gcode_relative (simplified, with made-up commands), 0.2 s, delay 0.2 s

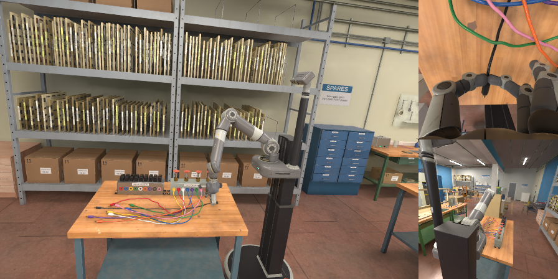R 498 126 86, -5 -8 -100, -1 -100 8, 0, tips 0 -12 159, 30 95 176, 0 8 161, -30 94 176. Base. Camera 830 1587 925, -18 -95 -24, -98 16 8

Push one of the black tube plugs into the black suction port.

G91 G1 X-1.7 Y0.0 Z8.8 A-1.2 B-0.3 C8.0 S0.0
